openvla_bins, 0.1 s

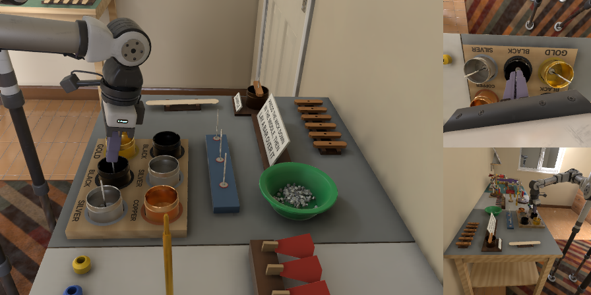R -211 13 751, -25 83 50, -32 -56 77, 1. Base. Camera 529, 5 -82 -57

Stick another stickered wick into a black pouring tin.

128 129 129 128 128 128 1 128 128 128
